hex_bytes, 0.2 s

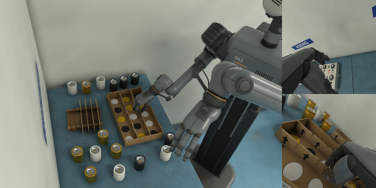R 100 1140 976, -11 99 -2, -91 -10 -39, 6, tips 16 36 123, 25 59 124, 6 58 124, -14 43 56. L 197 651 462, 0 100 0, 63 0 78, 96, tips 17 13 122, 29 -106 123, 6 -107 125, -18 -107 121. Base. Camera 1186, 7 71 70, 100 -9 0

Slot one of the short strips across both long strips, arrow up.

800800800800800800E567FF7EE80080180C80080080E7FF7FF7F8836800800800800800800000800800800800800800800800800800800800800800800
